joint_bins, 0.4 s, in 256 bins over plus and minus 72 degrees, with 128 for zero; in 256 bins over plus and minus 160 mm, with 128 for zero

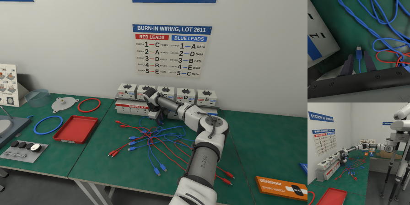R joints 29 85 -98 77 72 -86 160, 861 48 25, 13 -23 -96, -93 31 -20, 30. Torso joints 654. Base. Head 7 39. Camera 255 11 657, 77 10 -63, 13 -99 0

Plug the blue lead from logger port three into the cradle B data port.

128 127 128 126 127 129 127 69 128 128 128 128 128 128
